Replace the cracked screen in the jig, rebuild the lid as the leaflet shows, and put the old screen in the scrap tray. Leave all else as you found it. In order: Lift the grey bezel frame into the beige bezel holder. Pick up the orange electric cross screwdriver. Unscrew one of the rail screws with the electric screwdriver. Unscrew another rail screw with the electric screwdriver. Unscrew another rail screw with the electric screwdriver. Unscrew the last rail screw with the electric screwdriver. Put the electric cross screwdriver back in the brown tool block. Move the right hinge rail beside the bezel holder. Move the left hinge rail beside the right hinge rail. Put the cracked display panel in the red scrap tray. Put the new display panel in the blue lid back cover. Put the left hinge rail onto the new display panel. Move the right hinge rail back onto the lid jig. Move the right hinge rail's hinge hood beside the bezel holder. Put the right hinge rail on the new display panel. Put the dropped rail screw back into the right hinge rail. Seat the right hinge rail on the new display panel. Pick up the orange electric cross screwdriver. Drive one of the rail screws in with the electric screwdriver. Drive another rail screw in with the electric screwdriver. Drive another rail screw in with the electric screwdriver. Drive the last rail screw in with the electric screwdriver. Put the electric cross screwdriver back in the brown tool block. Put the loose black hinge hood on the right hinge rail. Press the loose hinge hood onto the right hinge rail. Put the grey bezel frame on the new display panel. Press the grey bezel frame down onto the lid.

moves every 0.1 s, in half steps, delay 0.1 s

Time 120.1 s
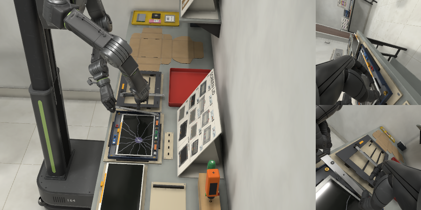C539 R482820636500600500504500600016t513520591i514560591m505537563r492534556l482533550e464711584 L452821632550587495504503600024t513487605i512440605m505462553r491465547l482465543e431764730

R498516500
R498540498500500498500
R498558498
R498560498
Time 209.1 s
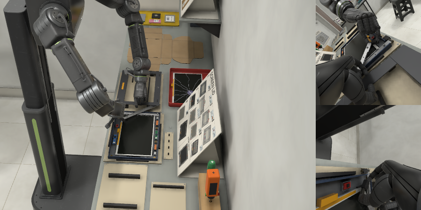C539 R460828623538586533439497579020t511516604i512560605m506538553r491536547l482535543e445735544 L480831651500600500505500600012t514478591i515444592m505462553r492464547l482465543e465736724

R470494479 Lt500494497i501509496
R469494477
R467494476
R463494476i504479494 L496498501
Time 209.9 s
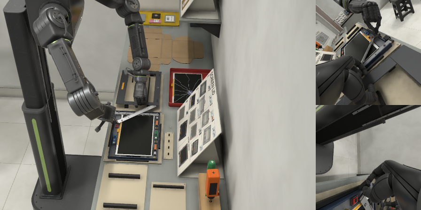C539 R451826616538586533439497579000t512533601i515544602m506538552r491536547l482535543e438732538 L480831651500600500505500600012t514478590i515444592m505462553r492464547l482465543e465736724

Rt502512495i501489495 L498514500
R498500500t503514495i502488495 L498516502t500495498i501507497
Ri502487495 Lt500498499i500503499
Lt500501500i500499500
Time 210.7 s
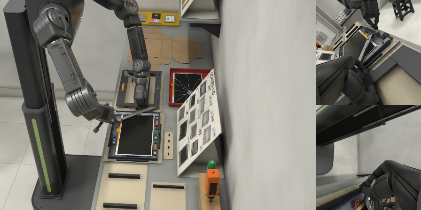C539 R449826615538586533439497579000t512533602i514543603m506538552r491536547l482535543e437732537 L480834651500600500505500600015t514480590i514442592m505462553r492464547l482465543e464738723

Rt503517493i503484492 Lt499503500m500501505r500502503
Lm500500505r500501505l500502504
Lm500500505r500501503l500501503
Lm500500505r500500502l501501505
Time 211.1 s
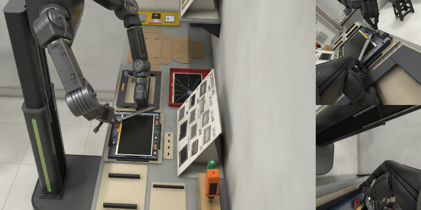C539 R449826615538586533439497579000t512533603i515542603m506538552r491536547l482535543e437732537 L480834651500600500505500600021t513484590i513437592m505463557r492466550l482466544e464738723

Lr500500502l501501503
Ll501501503
Lm500500501r500500502
Lr500500502
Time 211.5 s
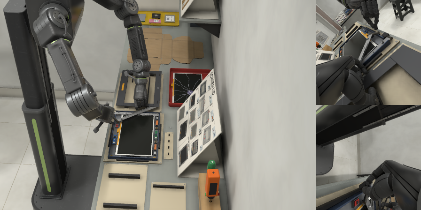C539 R449826615538586533439497579000t512533603i515542603m506538552r491536547l482535543e437732537 L480834651500600500505500600021t513484590i513437592m505463562r492466554l482467549e464738723

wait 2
R498478500 L496482501r500500501
R499458496498500500500 L496466501e522466508
R503448473494504499500t504518492i503484491 L498452500500498498500e530454511
R508454446490510500500 L499450496500494500500t500499500i500501500
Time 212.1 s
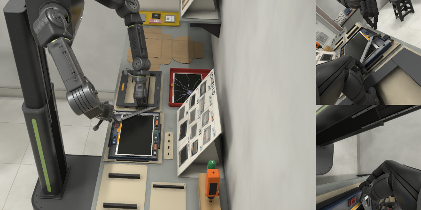C539 R449822615538586532439497579000t512533603i515542603m506538552r491536547l482535543e439729536 L480830651500600500505500600021t513484590i513437592m505463562r492466555l482467550e465736724

R512470414486516501500 L498454490500486500500e515472513
R514484393484518501500 L498458480500478502500e492500520
R516494381482520501500 L497468472500470500500t500499500
R518496379480522502500 L500478467500462500500i500501499
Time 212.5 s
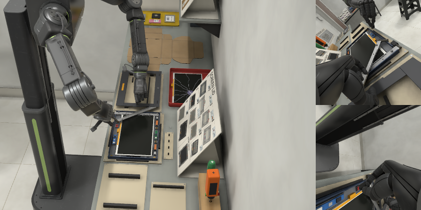C539 R452817597541589520448505585000t512533603i514542603m506538552r491536547l482535543e435717527 L480822648500600500494500600020t513483590i514438592m505463562r492466555l482467550e466732727

R519498376480522500500 L504484467500458498500t500497500i500504499
R519498376480522500500 L506488468500456498500t500498500i500502500
R519500376480522500500 L506490468500456498500t501497499i501503499
R519500376480522500500 L504490467498456498500t501499500i500500501
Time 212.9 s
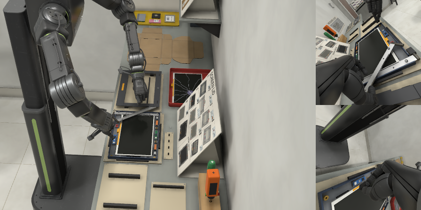C539 R456817578542590506458513590000t512533603i514542603m506538552r491536547l482535543e429711523 L481820643500600501473499596017t513481590i514441591m505463562r492466555l482467550e459740729

R519500376480522502500 L504492467498458498500t500499499i500503499
R519498376478522502500 L504492469500460498500t500500501i500499501
R519498376478522500500 L501492473500466498500
R519500376478522500500 L500494480500474500500
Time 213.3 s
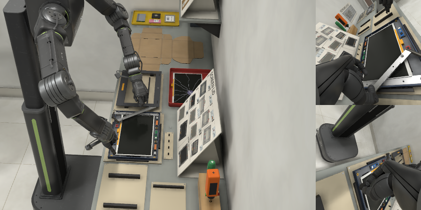C539 R460817553541591488471525592000t512533603i514542603m506538552r491536547l482535543e422705519 L482819637500600500448500586015t514480591i514441592m505463562r492466555l482467550e450750725

R521500376480522500500 L500496488500484500500
R519500376480522500500
R519500376480522500500
R518502383480522500500
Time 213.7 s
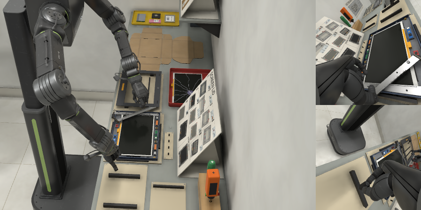C539 R463817534539589475481534592000t512533603i514542603m506538552r491536547l482535543e419704518 L482818635500600500442500582016t514480591i514440592m505463562r492466555l482467550e448752723

R516518401482518501500
R512536424486514501500
R506550456
R503556481
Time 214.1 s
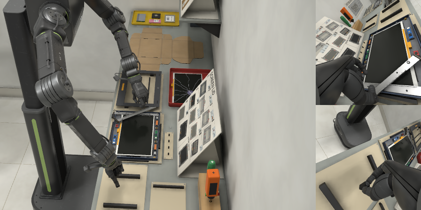C539 R466821517535586463490543590000t512533603i514542603m506538552r491536547l482535543e420706519 L482818635500600500442500582016t514480591i514440592m505463562r492466555l482467550e448752723

R500548498
R496536503
R497520505
hold
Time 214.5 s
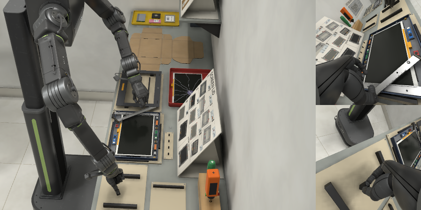C539 R466829515535586462491543590000t512533603i514542603m506538552r491536547l482535543e423714522 L482818635500600500443500582016t514480591i514440592m505463562r492466555l482467550e448752723

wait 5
R498496502
hold
hold
hold
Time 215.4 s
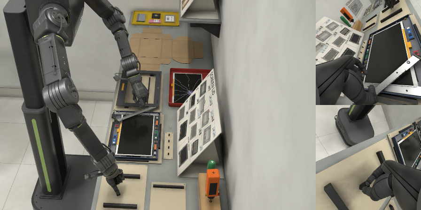C539 R466829516535586462491544590000t512533603i514542603m506538552r491536547l482535543e424715522 L482818635500600500443500582016t514480591i514440592m505463562r492466555l482467550e448752723

R498496500
R498494500t503514495i502487494
Rt501505498i501496498
Rt500499500i500501500
hold
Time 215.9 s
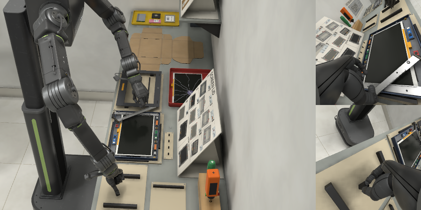C539 R466829516535586462491544590000t512533603i516543604m506538552r491536547l482535543e424714522 L482818635500600500443500582016t514480591i514440592m505463562r492466555l482467550e448752723

Rt500498500i499502500
hold
R499498504
R496498509
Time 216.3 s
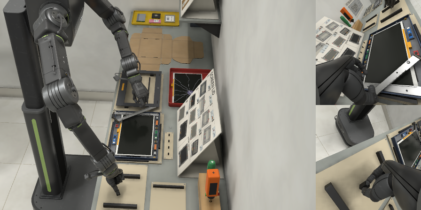C539 R466829516535586462491544590000t512531603i514545604m506538553r491536547l482535543e424714522 L482818635500600500443500582016t514480591i514440592m505463562r492466555l482467550e448752723

R493498516
R489498518
R489496518
R489492518
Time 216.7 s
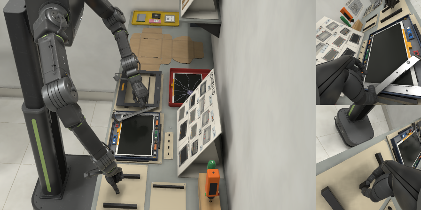C539 R465829518535586462491544589000t512531603i514545604m506538553r491536547l482535543e423714522 L482818635500600500443500582016t514480591i514440592m505463562r492466555l482467550e448752723

R489484518i499500500
R493468516
R494452511
R496444509
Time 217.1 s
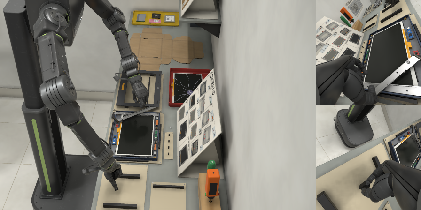C539 R464826520535586462491544589000t512531603i514545604m506538553r491536547l482535543e423711521 L482818635500600500443500582016t514480591i514440592m505463562r492466555l482467550e448752723

R495446507i500500499
R495464505
hold
L498500502
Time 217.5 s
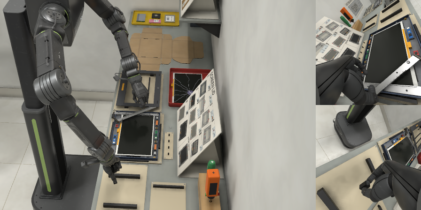C539 R463818521535585462491544589000t512531603i514545603m506538553r491536547l482535543e419703518 L482818635500600500443500582016t514480591i514440592m505463562r492466555l482467550e448752723

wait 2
Lt500501500i499499501
Ri499501501 Lt500505506i498493508
Lt501515513i498482513
Ri499500501 Lt501522513i499477511
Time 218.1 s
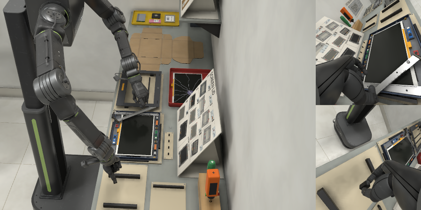C539 R463818521535586462491544590000t512531603i514546603m506538553r491536547l482535543e419703518 L482818635500600500443500582021t514483594i513436597m505463562r492466555l482467550e448752723

L498498502t501523507i501481504
Lt498516500
Li501495499
Ri500499499 Lt498504499i500497499
